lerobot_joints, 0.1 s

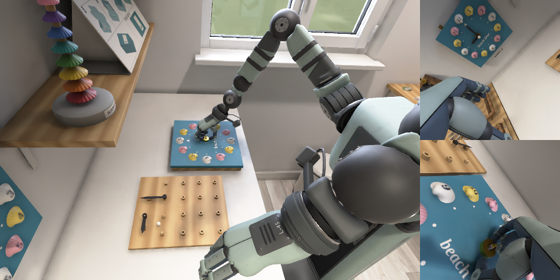R joints 144 38 -22 116 -14 10 -45, 457 -381 34, 0 5 -100, 100 4 0, 16, tips 14 19 91, 14 59 91, 5 37 62, -8 33 56. L joints 151 32 56 96 67 -18 -29, 527 193 335, 0 0 -100, -100 0 0, 81, tips 13 10 103, 18 -89 104, 3 -89 105, -11 -90 102. Torso joints 672. Base. Camera 615 303 672, -19 -72 -67, -98 19 7
{"right_j1.pos": 144.1, "right_j2.pos": 37.7, "right_j3.pos": -21.7, "right_j4.pos": 116.4, "right_j5.pos": -13.8, "right_j6.pos": 10.1, "right_j7.pos": -44.6, "right_grip.pos": 20, "right_thumb_x.pos": 13.7, "right_thumb_y.pos": 19.2, "right_thumb_z.pos": 90.7, "right_index_x.pos": 14.1, "right_index_y.pos": 59.1, "right_index_z.pos": 91.3, "right_middle_x.pos": 5.5, "right_middle_y.pos": 36.6, "right_middle_z.pos": 62.3, "right_ring_x.pos": -8.1, "right_ring_y.pos": 33.4, "right_ring_z.pos": 55.6, "left_j1.pos": 151.1, "left_j2.pos": 32.3, "left_j3.pos": 55.9, "left_j4.pos": 96.3, "left_j5.pos": 67.3, "left_j6.pos": -17.8, "left_j7.pos": -28.5, "left_grip.pos": 100, "left_thumb_x.pos": 12.6, "left_thumb_y.pos": 10.3, "left_thumb_z.pos": 103.3, "left_index_x.pos": 17.7, "left_index_y.pos": -89.0, "left_index_z.pos": 104.3, "left_middle_x.pos": 3.4, "left_middle_y.pos": -89.5, "left_middle_z.pos": 105.3, "left_ring_x.pos": -10.6, "left_ring_y.pos": -90.1, "left_ring_z.pos": 102.1, "t1.pos": 671.5, "forward.pos": 0.0, "left.pos": 0.0, "turn_left.pos": 0.0}

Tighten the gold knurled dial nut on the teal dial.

{"right_j1.pos": 140.8, "right_j2.pos": 41.2, "right_j3.pos": -24.0, "right_j4.pos": 106.0, "right_j5.pos": -26.4, "right_j6.pos": -10.8, "right_j7.pos": -67.2, "right_grip.pos": 20, "right_thumb_x.pos": 13.7, "right_thumb_y.pos": 18.5, "right_thumb_z.pos": 90.4, "right_index_x.pos": 14.1, "right_index_y.pos": 59.1, "right_index_z.pos": 91.4, "right_middle_x.pos": 5.5, "right_middle_y.pos": 36.6, "right_middle_z.pos": 62.4, "right_ring_x.pos": -8.1, "right_ring_y.pos": 33.5, "right_ring_z.pos": 54.9, "left_j1.pos": 151.1, "left_j2.pos": 32.3, "left_j3.pos": 55.9, "left_j4.pos": 96.2, "left_j5.pos": 67.3, "left_j6.pos": -17.8, "left_j7.pos": -28.6, "left_grip.pos": 100, "left_thumb_x.pos": 12.6, "left_thumb_y.pos": 10.3, "left_thumb_z.pos": 103.3, "left_index_x.pos": 17.7, "left_index_y.pos": -89.0, "left_index_z.pos": 104.3, "left_middle_x.pos": 3.4, "left_middle_y.pos": -89.5, "left_middle_z.pos": 105.3, "left_ring_x.pos": -10.6, "left_ring_y.pos": -90.1, "left_ring_z.pos": 102.1, "t1.pos": 671.5, "forward.pos": 0.0, "left.pos": -0.1, "turn_left.pos": 0.0}
